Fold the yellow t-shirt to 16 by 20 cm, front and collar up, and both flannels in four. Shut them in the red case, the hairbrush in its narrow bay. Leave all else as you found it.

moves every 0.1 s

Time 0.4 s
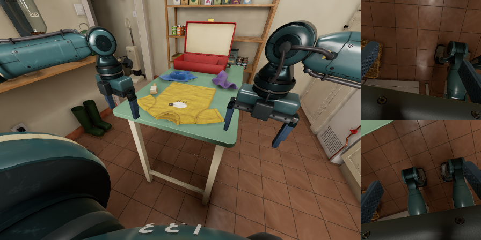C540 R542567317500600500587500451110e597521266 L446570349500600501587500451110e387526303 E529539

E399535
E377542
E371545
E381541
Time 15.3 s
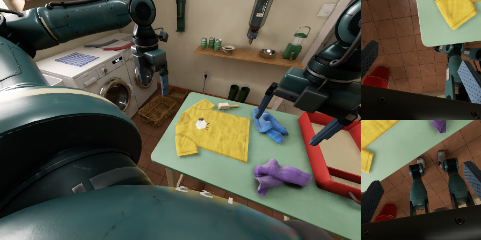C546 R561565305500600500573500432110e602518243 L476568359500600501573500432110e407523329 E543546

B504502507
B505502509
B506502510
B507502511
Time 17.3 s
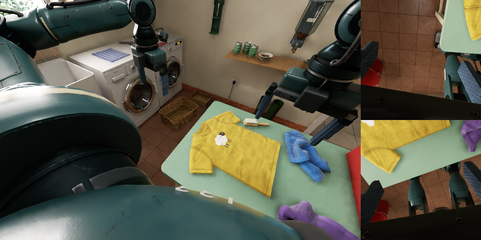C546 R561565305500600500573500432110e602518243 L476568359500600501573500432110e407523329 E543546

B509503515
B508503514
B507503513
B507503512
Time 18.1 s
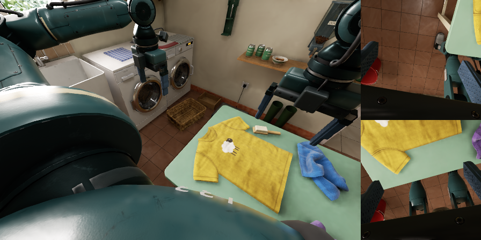C546 R561565305500600500573500432110e602518243 L476568359500600501573500432110e407523329 E543546

B503501505
B502500503
hold
hold
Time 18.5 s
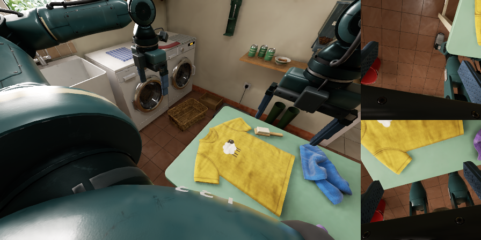C546 R561565305500600500573500432110e602518243 L476568359500600501573500432110e407523329 E543546

hold
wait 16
E494501
E472506
E439512
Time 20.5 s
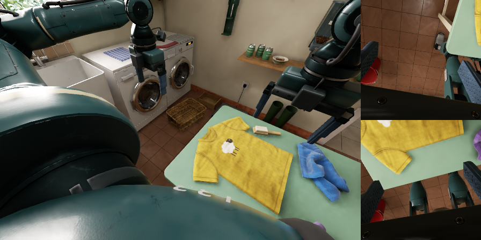C546 R559565307500600500575500434110e602518246 L472568358500600501575500434110e404523326 E541546

E406519
E383524
E377525
E389522
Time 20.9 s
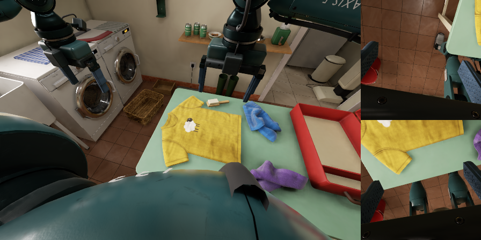C551 R528563325500600500594500465110e590517283 L429566341500600501594500466110e377522287 E520550

E419516
hold
hold
hold
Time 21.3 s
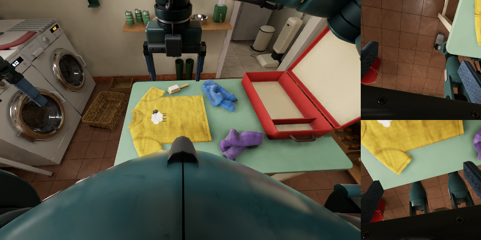C554 R495562330500600500600500499110e568516312 L396565311500600501600500499110e366521243 E500554

hold
hold
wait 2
R500502500 L500502500
R500508500e500508500 L500508500e500508500
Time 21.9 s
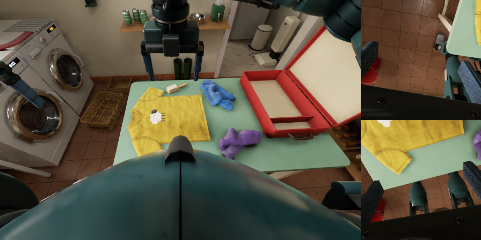C554 R494562330500600500600500500110e567516312 L396565311500600501600500500110e366521242 E500554

R500516500e500517500 L500516500e500516500
R500523500e500522500 L500523500e500523500
R500526500e500524500 L500526500e499525500
R500526500e500524500 L500526500e499525500
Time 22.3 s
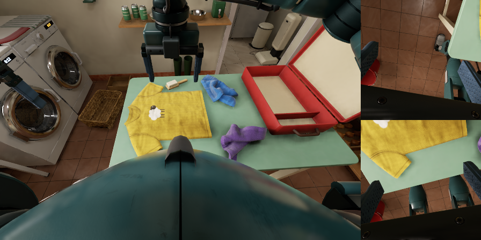C555 R494563330500600500600500500110e567516312 L396566311500600501600500500110e366522242 E500554

R500524500e500523500 L500523500e500523500
R500519500e500521500 L500519500e500520500
R500512500e500516499 L500512500e501514500
hold
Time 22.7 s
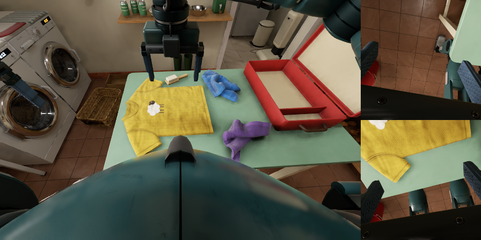C555 R495562330500600500600500500110e567515312 L396565311500600501600500500110e366520242 E500554

R500500500
hold
hold
hold
L500501500
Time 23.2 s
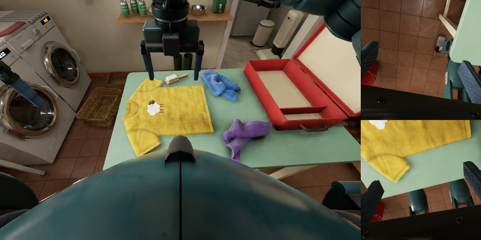C555 R494562330500600500600500500110e567516312 L396565311500600501600500500110e366521242 E500554

L500502500
L499504500500501499500
L499507500500503497500e498509499
L500510501500504496500e497513498
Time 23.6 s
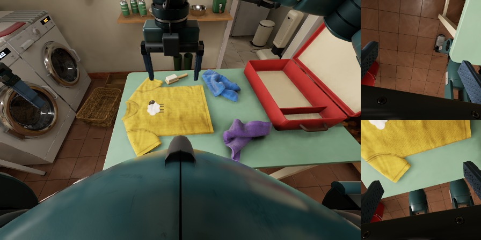C555 R494562330500600500600500500110e567516312 L395567311502600501600498498110e365523242 E500554

L501513502501505495500e498515500
L503516503501507495500e497518499
L505518504501509494500e498521504
L509520506501511493500e497524506
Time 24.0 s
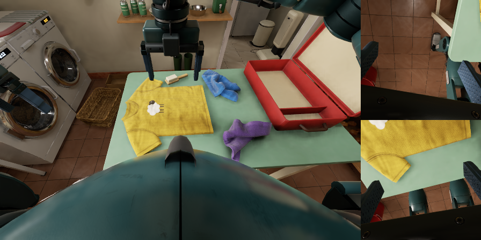C554 R494562330500600500600500500110e567516312 L397573312510600501599491488110e364530242 E500554

L513522508501513493500
L518522511502515494500e499527514
L522523512502517494500e501525518
L527521514503520494500e504524522
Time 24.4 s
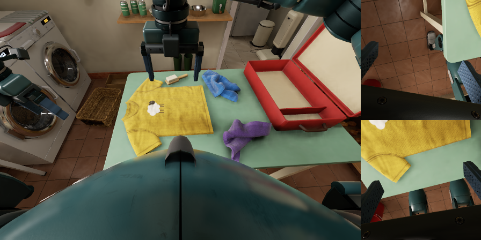C554 R494562330500600500600500500110e567516312 L404583316519598500593482467110e364542248 E500554

L531519515503522495500e506521527
L534518516504523497500e507517528
L535515517504525498500e509512532
L536512516504526499500e511508534
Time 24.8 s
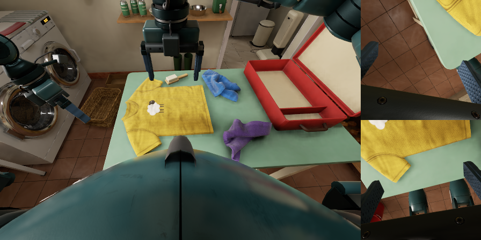C554 R494562330500600500600500500110e567516312 L418590323524597497575479437110e368549260 E500554

L534509515505526501500e513502535
L533508514505525503500e512498532
L529505513505524505500e514493533
L526503512505523506500e514491530
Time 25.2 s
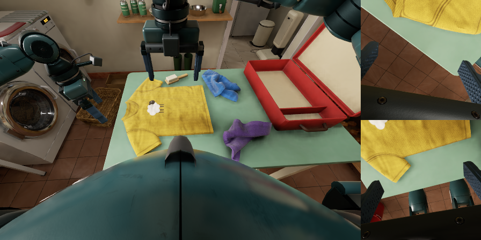C554 R494562330500600500600500500110e567516312 L431593329519598495547487413110e373549275 E500554

L521502511504522506500e514489527
L517501509504520507500e513487523
L513500508504517507500e512484520
L510500507503514506500e510485516
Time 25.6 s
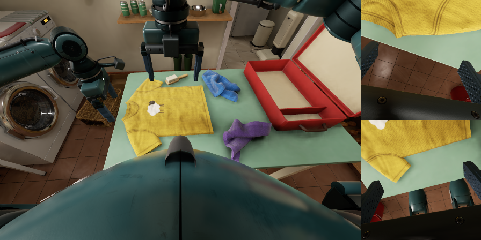C554 R494563330500600500600500500110e567516312 L439594333508600497520496402110e379544285 E500554

L506500506502511505500e508488512
L504499505502509505500e508491510
L502499503502506504500e504493506
L501500502
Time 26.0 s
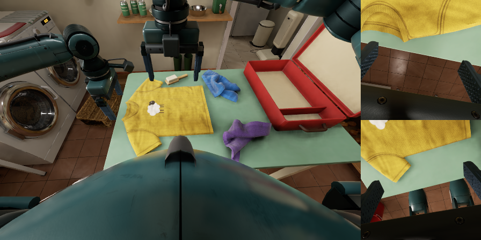C554 R494562330500600501600500500110e567516312 L441594335500600500506500400110e382539290 E500554

hold
L500498500500500500500
hold
L500500500
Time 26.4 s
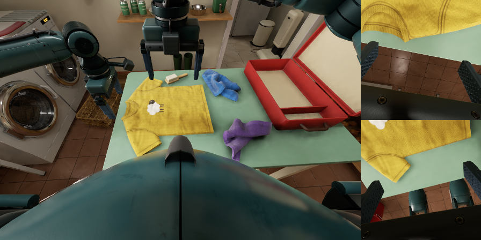C554 R494561330500600500600500500110e567515312 L441593335500600500506500400110e382538290 E500554

hold
R499500499499500501500
R497501496498501502500
R493501493496501504500e502499500
R490501490494502507500e503499500
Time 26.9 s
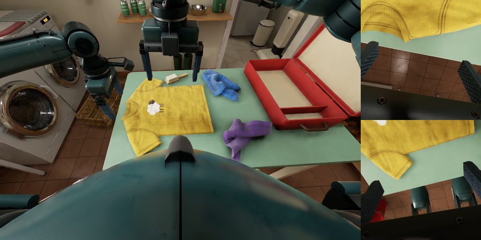C555 R493562328497600497600503499110e567516312 L441593335500600500506500400110e382538290 E500554

R486500487492502509500e504500500
R483500483490503511500e504503500
R480498480487505513500e505503500
R477494478485506515500e506504500
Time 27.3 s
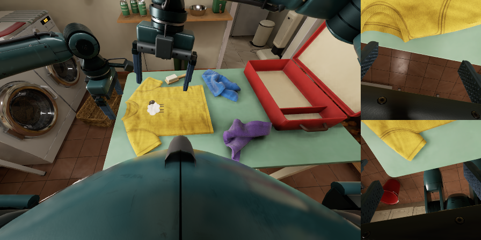C555 R486562321481597483598518492110e569517312 L441594335500600500506500400110e382538290 E500554

R475489477483508516500e507504500
R473485476481510518500e507504500
R471480477479512519500e510504499
R471474480477513519500e509505499
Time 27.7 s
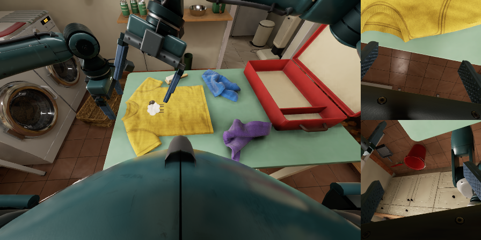C554 R476557313458584466590535475110e572518312 L442594336500600500506500400110e382539290 E500554

R471467485474516519500e508507500
R472462491472518519500e511507499
R474458499470520519500e510506499
R477456509467523518500e510507499
